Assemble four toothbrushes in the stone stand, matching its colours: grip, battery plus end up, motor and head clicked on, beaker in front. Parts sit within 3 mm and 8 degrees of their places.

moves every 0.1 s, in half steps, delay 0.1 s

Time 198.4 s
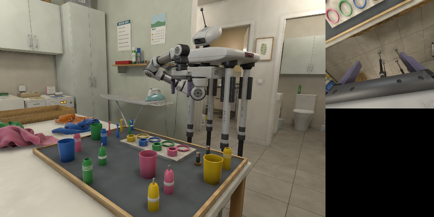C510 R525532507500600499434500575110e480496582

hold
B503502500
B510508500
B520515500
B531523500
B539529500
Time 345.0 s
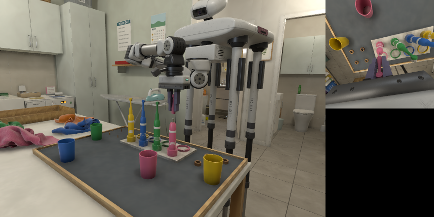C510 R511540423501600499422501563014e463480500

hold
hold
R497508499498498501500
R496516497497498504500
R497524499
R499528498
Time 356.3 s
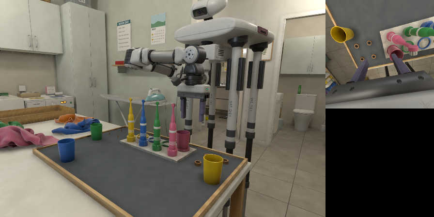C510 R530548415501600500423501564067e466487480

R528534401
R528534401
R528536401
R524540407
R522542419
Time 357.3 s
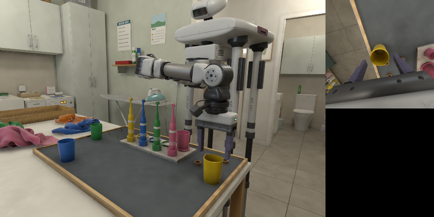C510 R539564380501600500423501564075e482497451

hold
R500502500
R500516500498500501500
R501530502
R501536502
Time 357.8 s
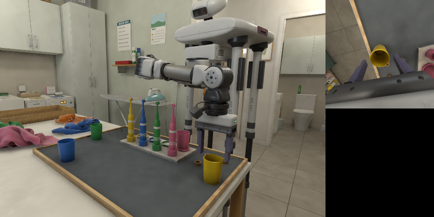C510 R539567381501600499423501564075e482498451

R500534500500500500479
R500524500
hold
R500502500
hold
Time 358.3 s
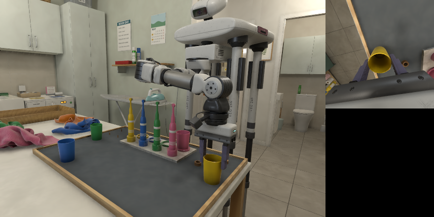C510 R539572381501600499423501564057e482501451

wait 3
R500486500
R500468500
R500438500
R500414500
R501398502
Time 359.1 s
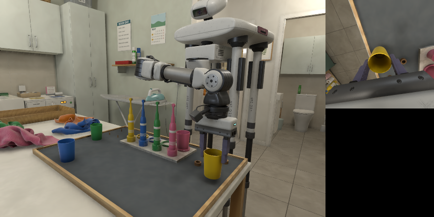C510 R539562380501600499423501564057e482495452

R499394503499500498500
R494394510
R488396520
R480400531
R472406541
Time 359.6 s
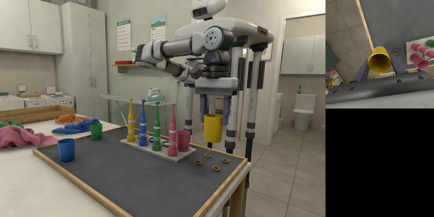C510 R537534383501600498423502564057e481481457

R463420555
R456434567
R448450578
R443464583
R441478586
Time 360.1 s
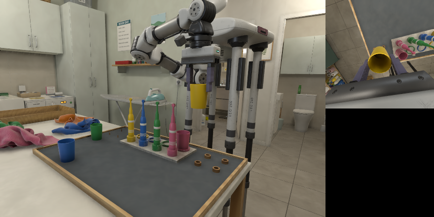C510 R525516401501600498424502564057e472475476

R438490590503500501500
R438496590
R438500590
R438502590
R438500590e486508613
